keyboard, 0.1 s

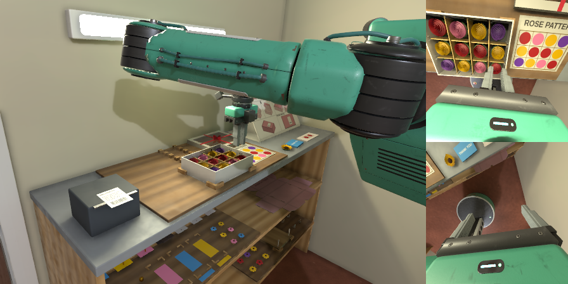R 577 122 1029, 0 100 0, 82 0 57, 110. L 101 293 842, 1 100 0, 74 0 68, 18. Base. Camera 1195, 2 33 94, 100 -4 0

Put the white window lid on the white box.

L> a14 f2 w11 e6
